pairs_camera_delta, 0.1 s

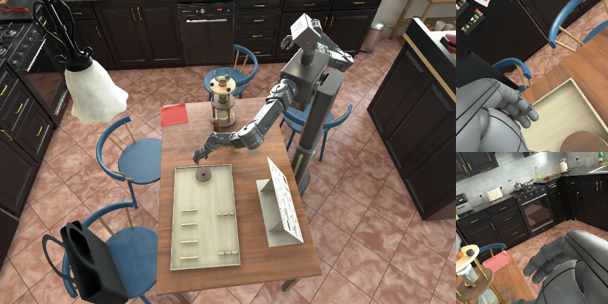R 381 -696 1809, -53 85 2, -79 -50 36, 27, tips 13 20 105, 18 59 106, 3 59 106, -11 60 102, -23 61 92. L -156 40 1610, 1 57 82, 98 -18 12, 36, tips 13 -15 104, 17 -64 105, 4 -64 105, -10 -65 102, -23 -66 92. Base. Camera 1516, 0 -58 -81

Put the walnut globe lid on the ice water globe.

R: position x=+0 y=+0 z=+0 rotation rx=-0.1 ry=+0.0 rz=+0.0 thumb thumb_x=+0 thumb_y=+0 thumb_z=+0 ring ring_x=+0 ring_y=-1 ring_z=+0 little little_x=+0 little_y=+0 little_z=+0 | L: position x=-2 y=+43 z=+47 rotation rx=-0.5 ry=-6.3 rz=-8.9 grip=+1 thumb thumb_x=+0 thumb_y=+1 thumb_z=+0 index index_x=+0 index_y=+0 index_z=+0 middle middle_x=+0 middle_y=+0 middle_z=+0 ring ring_x=+0 ring_y=-1 ring_z=+0 little little_x=+0 little_y=+0 little_z=+0 | base forward=+0 left=+0 turn_left=+0.0
